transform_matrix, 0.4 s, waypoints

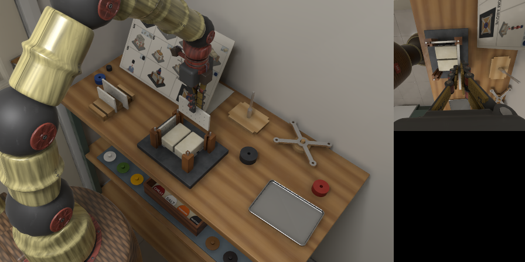R 565 70 179, 0 0 -100, 100 2 0, 5. Base. Camera -50 -472 1081, 47 41 -78, 68 -73 3
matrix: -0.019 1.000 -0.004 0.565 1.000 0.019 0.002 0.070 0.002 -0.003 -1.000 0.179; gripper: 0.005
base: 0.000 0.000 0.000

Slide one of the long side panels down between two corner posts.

matrix: -0.019 1.000 -0.003 0.565 1.000 0.019 0.002 0.069 0.002 -0.003 -1.000 0.169; gripper: 0.000
